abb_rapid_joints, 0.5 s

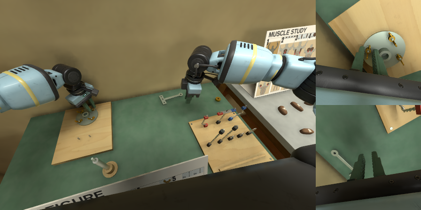R joints 116 41 -95 95 -93 83 -24, 543 -218 101, 0 0 -100, -98 21 0, 17. L joints 114 33 -101 67 91 -75 -92, 623 266 40, -1 1 -100, -80 60 1, 19. Torso joints 367. Base. Head -10 52. Camera 202 -13 529, 61 -11 -79, -17 -98 0
T_ROB_R: MoveAbsJ [116.4,41.2,-94.8,95.0,-92.9,83.2,-23.9], vmax, fine, tool0;
T_ROB_R: g_MoveTo 17.0;
T_ROB_L: MoveAbsJ [113.9,33.0,-101.3,67.4,90.9,-75.2,-92.4], vmax, fine, tool0;
T_ROB_L: g_MoveTo 19.0;
Set_torso [367.1];
Set_base [0.0,0.0,0.0];
Set_head [-9.9,52.0];

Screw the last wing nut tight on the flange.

T_ROB_R: MoveAbsJ [116.4,41.2,-94.8,94.9,-92.9,83.1,-23.9], vmax, fine, tool0;
T_ROB_L: MoveAbsJ [115.0,33.4,-101.0,67.6,91.8,-76.3,-50.1], vmax, fine, tool0;
T_ROB_L: g_MoveTo 25.0;
